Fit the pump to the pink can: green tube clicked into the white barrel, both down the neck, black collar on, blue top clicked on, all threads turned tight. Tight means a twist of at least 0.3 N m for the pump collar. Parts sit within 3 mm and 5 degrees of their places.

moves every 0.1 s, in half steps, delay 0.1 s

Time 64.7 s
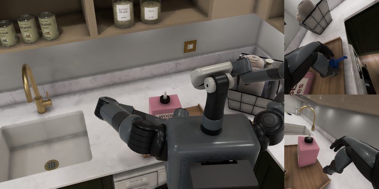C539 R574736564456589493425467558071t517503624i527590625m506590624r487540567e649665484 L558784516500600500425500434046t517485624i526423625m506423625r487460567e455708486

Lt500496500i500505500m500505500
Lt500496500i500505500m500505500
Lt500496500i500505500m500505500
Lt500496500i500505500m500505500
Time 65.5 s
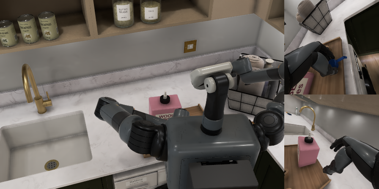C539 R573736564456589493425467558071t517503624i527590625m506590624r487540567e649665484 L558784516500600500425500434033t517481624i525434625m506431625r487460567e455708486

L500484500e498478506
L500464500500502500500t502475494i499510497m500512496r500500497e496466507
L498438499500506500500t502473492i499512497m500514495r500500497e490452505
L497416501500508500500t503471491i499513496m500516494r500500497e486434504
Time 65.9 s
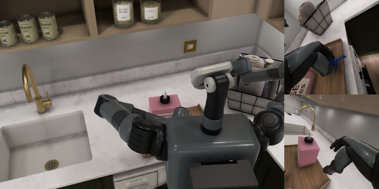C539 R573736564456589493425467558071t517503624i527590625m506590624r487540567e649665484 L558781516500600500424500435028t517477623i525434624m506431625r487460564e455704487

R501498498 L497398503500512500500t503469489i499514495m500517493r500500497e485414501
L491394508498516499500r500500497
L479396518497520501500
L469402532499522502500t503466487i499516494m500519492r500499497
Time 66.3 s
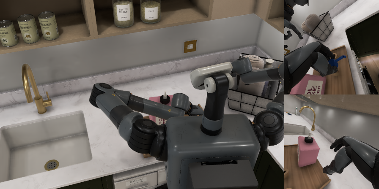C539 R574736564456589493425467558071t517503624i527590625m506590624r487540567e649665484 L557761516500600500419500442027t517477623i525434624m506431625r487460560e451687487

L454414546499524502500t504462485i499518494m500521491
L442426557498524499500t504461483i498519493m500522490
L432440566498522499500r500499499
L429452569498522499500
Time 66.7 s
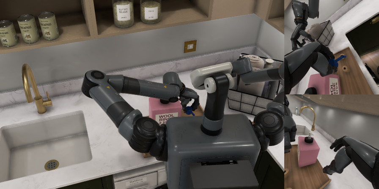C539 R574736564456589493425467558071t517503624i527590625m506590624r487540567e649665484 L548742526500600500410500456027t517476623i525434624m506431625r487459558e447669480

L428460571497522501500
L428462571499522502500
L433464564500518500500
L442468557500512500500e503506505
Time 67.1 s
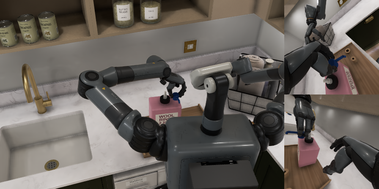C539 R574736564456589493425467558071t517503624i527590625m506590624r487540567e649665484 L532732541500600500404500471027t517476623i525434624m506431625r487458557e444668477

L457480541500508500500e506502508
L475490525
L488500511499502502500t504464486i499518494m500521491r500499499
R500500500 Lt503471490i499514496m500517493
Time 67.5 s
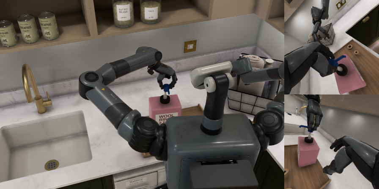C539 R573736564456589493425467558071t517503624i527590625m506590624r487540567e649665484 L522727551501600500403501477027t517476623i525434624m506431625r487458557e445670478

L500500500t503473491i499513496
hold
Lt503472491
L497506497504502499500
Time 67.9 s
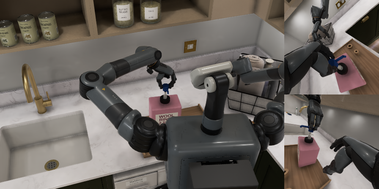C539 R574736564456589493425467558071t517503624i527590625m506590624r487540567e649665484 L522727551500600500403500478027t517477623i525434624m506431625r486457556e445670479

L497512495507504498500
L497516497505502497500
L498516499
L498522499
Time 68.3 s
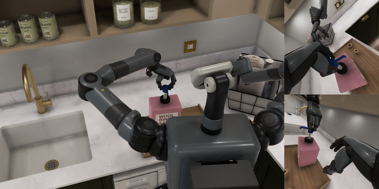C539 R574736564456589493425467558071t517503624i527590625m506590624r487540567e649665484 L521729551501600503402502479027t517477623i525434624m506431625r486457556e443671477

L500528500
L500530500
L500530500
L499536497t503468489i499515495m500518493
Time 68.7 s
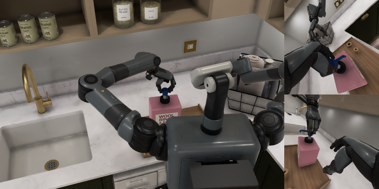C539 R574736564456589493425467558071t517503624i527590625m506590624r487540567e649665484 L521734551501600504402502479027t517477623i525435624m506432624r486457556e443673478

L500544500t504464486i499516494m500519492
Lt505460484i498519494m500520492
L497538501i499517494
hold
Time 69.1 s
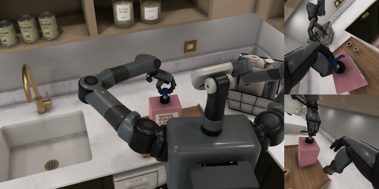C539 R573735563456589494425467558071t517503624i527590625m506590624r487540567e649665484 L522736550501600505402502479026t517477623i525437623m506432623r486457556e443674478

hold
L497522503e503500503
L497512503e502496501
L497504503e501494498
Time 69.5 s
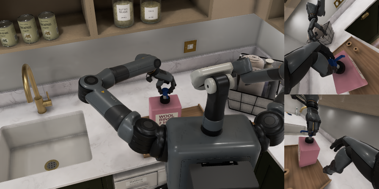C539 R573735564456589494425467558071t517503624i527590625m506590624r487540567e649665484 L522736550501600504402502479026t517477623i525437623m506432623r486457556e443673478

L497496503
L497494501
hold
hold
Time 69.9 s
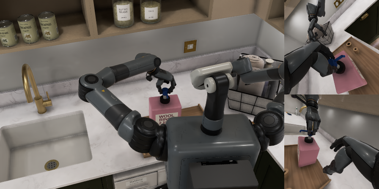C539 R574736564456589493426467558071t517503624i527590625m506590624r487540567e649665484 L521735550501600503402502479026t517477623i525437624m506432624r486457556e444672478

Lt502479494i499509497m500511496
L499494502t500501500i500501500m500501500
Li500499500m500499500
Lt500501500i500499500m500499500
L498484499t500501500i500498500m500498500
L497470497500498500500t500502500i500498500m500498500
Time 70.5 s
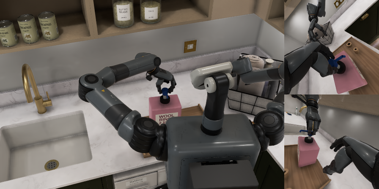C539 R574736564456589493426467558071t517503624i527590625m506590624r487540567e649665484 L521734551501600503402502479031t517480624i525434624m506430625r486457556e444672478

L489456490497492495500t500507500i501490500m500491500r500501504
L473450479492482491500t500511500i501484500m500486500r500503506
L447462462488470484500t500514500i502481501m500483500r500503507
L427484447488460477500t500516500i502481501m500482500r500501506
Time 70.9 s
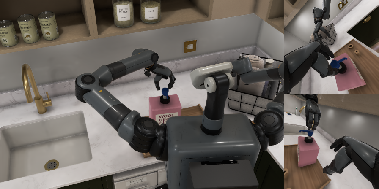C539 R574736565456589493425467558071t517503624i527590625m506590624r487540567e649665484 L519726549504600501404504473045t517485624i526425624m506422625r487458559e440670473

L417500439488452471500t500512500i501486500m500488500r500500505
L415506439490448467500m500494500
L417508439492448468500
L421506440495452469500
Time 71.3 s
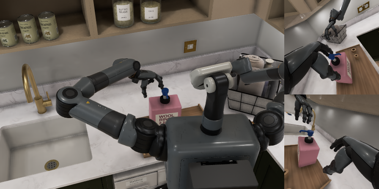C539 R573736564456589493425467558071t517503624i527590625m506590624r487540567e649665484 L502724536525597499421519441079t517501624i528406625m506405625r487460566e427668449

L431506446499460477500
L442506454501472484500
L456504467499484489500
L471502480500492494500
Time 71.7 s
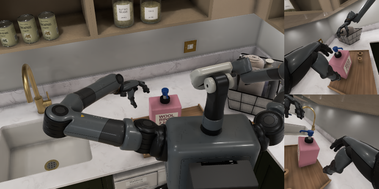C539 R573735564456589493425467558071t517503624i527590625m506590624r487540567e649665484 L488725525542591508447531421080t517502624i528405625m506405625r487460566e425665424

L486502491499496497500
hold
L500500500
hold
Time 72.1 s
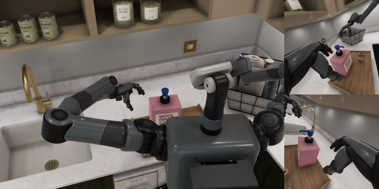C539 R573736564456589493425467558071t517503624i527590625m506590624r487540567e649665484 L484726522544589510452533419080t517502624i528405625m506405625r487460566e426664419

hold
hold
hold
hold
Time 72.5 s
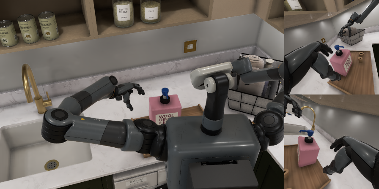C539 R574736564456589493425467558071t517503624i527590625m506590624r487540567e649665484 L484726522544589509451532419080t517502624i528405625m506405625r487460566e426664419

hold
hold
hold
hold
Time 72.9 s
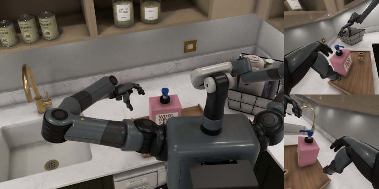C539 R574736564456589493425467558071t517503624i527590625m506590624r487540567e649665484 L484726522544589509451532419080t517502624i528405625m506405625r487460566e426664419

done
